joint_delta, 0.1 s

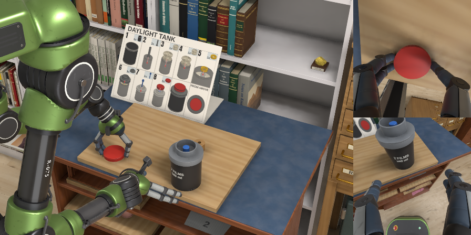R joints -12 -31 108 60 -38 43, 415 -107 126, 79 3 -61, 4 -100 0, 126, tips 0 -75 145, 12 74 146, -12 74 147. L joints 7 -3 86 38 -68 106, 467 206 37, 0 1 -100, 55 -84 -1, 71, tips 0 45 146, 12 -43 147, -12 -42 147. Torso joints 825. Camera -373 -1104 1313, 53 61 -59, 75 -66 -1

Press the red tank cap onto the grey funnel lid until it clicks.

Rt500500500i500500500m500500500 L500500500500500500482t500477496i500516498m500515498
